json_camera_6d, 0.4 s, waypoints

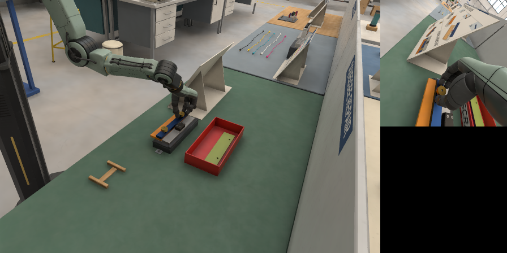R -37 -63 1194, -9 81 57, 69 -37 63, 30, tips 19 31 149, 31 81 150, 8 80 150, -14 49 79. Base. Camera 712, 10 -81 -57
{"arm": {"position": [-0.037, -0.063, 1.194], "rotation": [-0.719, -0.452, 0.528, 0.689, -0.366, 0.626], "gripper": 0.030, "thumb": [0.019, 0.031, 0.149], "index": [0.031, 0.081, 0.150], "middle": [0.008, 0.080, 0.150], "ring": [-0.014, 0.049, 0.079]}, "base": [0.000, 0.000, 0.000]}

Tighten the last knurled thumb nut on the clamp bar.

{"arm": {"position": [-0.036, -0.064, 1.194], "rotation": [-0.988, -0.147, 0.041, 0.118, -0.564, 0.817], "gripper": 0.030, "thumb": [0.019, 0.032, 0.149], "index": [0.031, 0.081, 0.150], "middle": [0.008, 0.080, 0.150], "ring": [-0.014, 0.049, 0.078]}, "base": [0.001, 0.000, 0.000]}
